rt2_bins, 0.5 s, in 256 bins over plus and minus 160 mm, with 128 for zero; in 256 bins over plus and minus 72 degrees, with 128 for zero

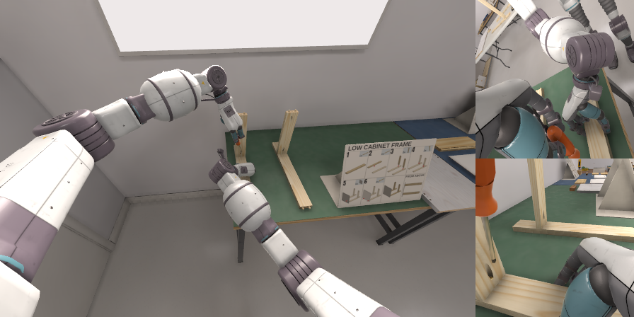R 723 -5 820, 53 9 -84, 15 -99 -1, 34, tips 21 20 153, 21 94 154, 9 56 79. L 749 36 1052, 35 -16 -92, 80 56 21, 5, tips 24 -47 152, 36 -82 156, 8 -62 151. Base. Head 2 46. Camera 125 3 1538, 69 3 -72, 4 -100 0

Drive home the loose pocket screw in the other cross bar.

0 128 128 128 128 128 128 214 128 128 128 128 128 128 128 128 128 129 115 130 113 142 209 255 128 128 128 128 130 127 128 128 128 128 128 128 128 128
